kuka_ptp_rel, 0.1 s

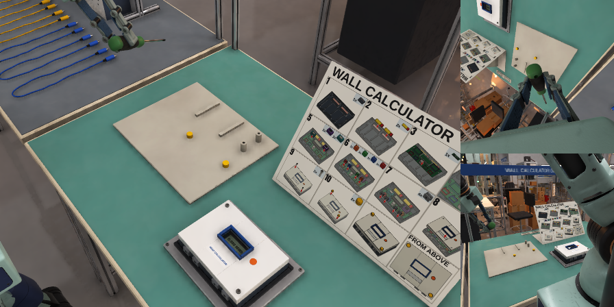R joints -59 32 -27 91 -18 63 7, 508 223 258, 27 -42 -87, -53 69 -49, 32. Torso joints 425. Base. Camera 140 -582 790, 44 52 -73, 76 -65 0

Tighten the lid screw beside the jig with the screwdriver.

PTP_REL {A1 0.92, A2 -0.74, A3 -0.03, A4 1.80, A5 -1.75, A6 -0.10, A7 -3.33}
GRIP(0.0)
